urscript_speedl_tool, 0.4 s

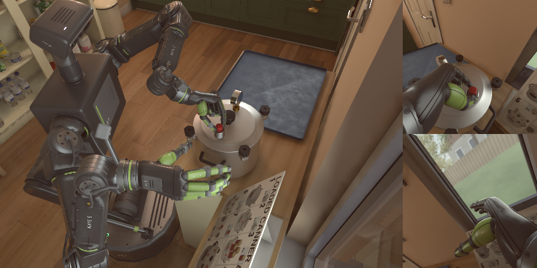R -13 487 345, 76 25 61, 65 -20 -73, 96, tips 15 -12 123, 21 106 124, 4 106 125, -13 107 122, -28 104 102. L 24 671 598, 36 79 -50, -83 3 -56, 8, tips 15 -31 124, 15 -61 125, 6 -45 63, -10 -43 56, -22 -41 51. Base. Camera 898, -3 77 64, 100 4 0

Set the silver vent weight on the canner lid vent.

speedl(in_tool([0.000, 0.000, 0.000, 0.00, 0.00, 0.00]), a=5) # right
rq_move(0) # right
set_thumb([0.000, 0.000, 0.000]) # right
set_index([0.000, 0.000, 0.000]) # right
set_middle([0.000, 0.000, 0.000]) # right
set_ring([0.000, 0.000, 0.000]) # right
set_little([0.000, 0.000, 0.000]) # right
speedl(in_tool([-0.006, 0.002, 0.009, 0.00, 0.00, 0.00]), a=5) # left
rq_move(255) # left
set_thumb([0.000, 0.000, 0.000]) # left
set_index([0.000, 0.000, 0.000]) # left
set_middle([0.000, 0.000, 0.000]) # left
set_ring([0.000, 0.000, 0.000]) # left
set_little([0.000, 0.000, 0.000]) # left
set_base([0.000, 0.000, 0.000])
